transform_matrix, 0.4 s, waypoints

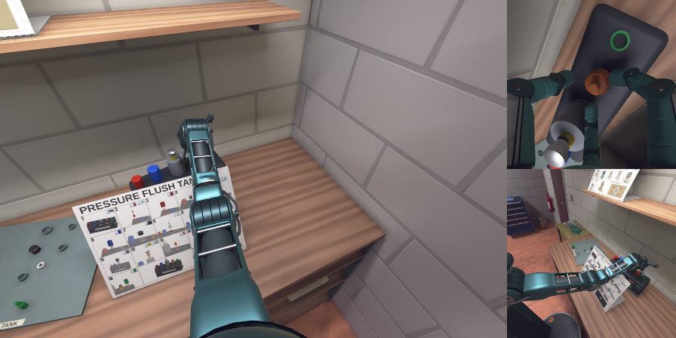R 759 219 192, 31 15 -94, -85 -41 -35, 48, tips 0 -32 152, 28 16 152, -28 16 152. Base. Camera 112 0 744, 71 0 -70, 0 -100 0
matrix: 0.430 -0.846 0.315 0.759 -0.903 -0.405 0.145 0.219 0.005 -0.347 -0.938 0.192; gripper: 0.048; thumb: 0.000 -0.032 0.152; index: 0.028 0.016 0.152; middle: -0.028 0.016 0.152
base: 0.000 0.000 0.000

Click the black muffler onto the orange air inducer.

matrix: 0.504 -0.800 0.327 0.744 -0.864 -0.466 0.190 0.258 0.001 -0.378 -0.926 0.275; gripper: 0.049; thumb: 0.000 -0.033 0.152; middle: -0.029 0.017 0.152
